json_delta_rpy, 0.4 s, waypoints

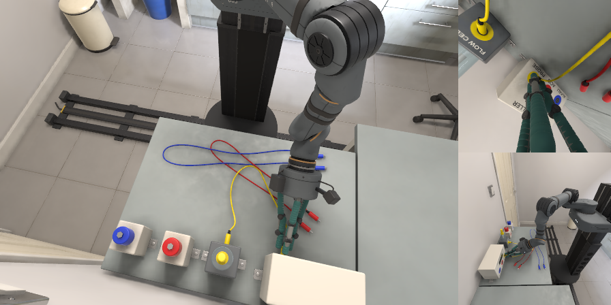R 686 229 54, 84 3 -54, -54 -2 -84, 15. Base. Camera 769 105 722, -41 -9 -91, -22 97 0

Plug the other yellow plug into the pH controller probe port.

{"arm": {"position": {"x": -3.7, "y": 0.9, "z": 2.0}, "rotation": {"roll": 0.0, "pitch": 0.0, "yaw": 0.5}, "grip": 0.20}}
